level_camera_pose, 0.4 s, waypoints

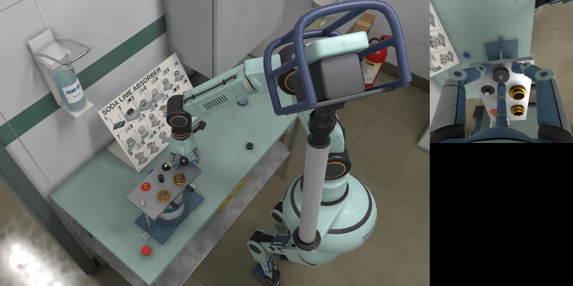R -101 1060 710, 0 100 -1, 26 0 -97, 42, tips 0 -29 147, 25 15 146, -25 15 146. Base. Camera 1283, 0 80 60, 100 0 0
R475765427500600499526500403042t500500500i500500500m500500500 B500500500

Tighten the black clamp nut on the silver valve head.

R475765427500600500591500459033t500506500i497498501m503498501
